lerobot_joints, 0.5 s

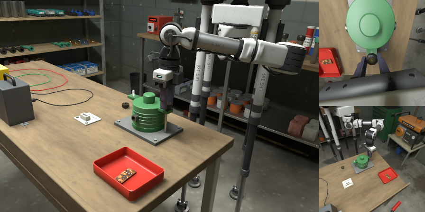R joints -38 95 79 112 81 98 25, 667 -142 123, 0 0 -100, -98 18 0, 31. Torso joints 619. Base. Camera 1417 102 455, -86 -31 -40, -36 93 5
{"j1.pos": -38.2, "j2.pos": 95.5, "j3.pos": 79.1, "j4.pos": 112.4, "j5.pos": 80.9, "j6.pos": 97.8, "j7.pos": 25.2, "grip.pos": 28, "t1.pos": 619.4, "forward.pos": 0.0, "left.pos": 0.0, "turn_left.pos": 0.0}

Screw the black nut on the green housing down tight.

{"j1.pos": -38.0, "j2.pos": 94.7, "j3.pos": 78.6, "j4.pos": 111.9, "j5.pos": 81.2, "j6.pos": 98.9, "j7.pos": 90.9, "grip.pos": 19, "t1.pos": 619.3, "forward.pos": 0.0, "left.pos": 0.2, "turn_left.pos": 0.0}
